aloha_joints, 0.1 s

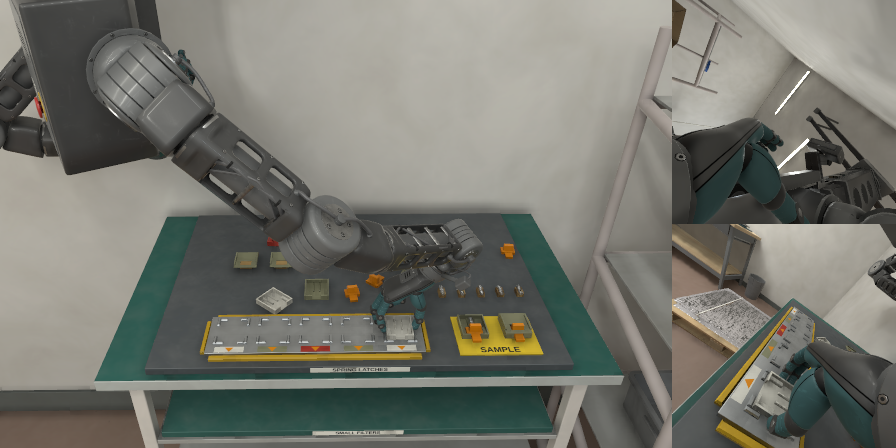R joints 36 33 -47 52 74 -100 -143, 446 -340 46, -1 -1 -100, -87 49 1, 51, tips 15 14 124, 23 80 125, 7 80 125, -10 43 56. L joints -54 13 -7 138 155 -81 13, 146 147 518, -40 -20 90, -79 57 -22, 96, tips 15 12 123, 21 -106 124, 4 -106 125, -13 -107 122. Torso joints 567. Base. Camera -119 -1053 873, 42 73 -54, 87 -50 0
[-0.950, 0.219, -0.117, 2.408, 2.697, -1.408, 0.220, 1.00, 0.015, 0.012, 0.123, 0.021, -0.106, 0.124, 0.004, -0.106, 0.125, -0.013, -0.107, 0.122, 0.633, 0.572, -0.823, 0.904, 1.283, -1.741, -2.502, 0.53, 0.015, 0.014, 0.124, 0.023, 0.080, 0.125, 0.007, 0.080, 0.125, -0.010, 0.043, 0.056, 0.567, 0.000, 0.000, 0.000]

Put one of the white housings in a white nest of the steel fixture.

[-0.950, 0.219, -0.116, 2.409, 2.697, -1.408, 0.220, 1.00, 0.015, 0.012, 0.123, 0.021, -0.106, 0.124, 0.004, -0.106, 0.125, -0.013, -0.107, 0.122, 0.633, 0.572, -0.823, 0.904, 1.283, -1.741, -2.502, 0.57, 0.015, 0.011, 0.124, 0.024, 0.083, 0.125, 0.007, 0.083, 0.125, -0.010, 0.043, 0.056, 0.567, 0.000, 0.000, 0.000]
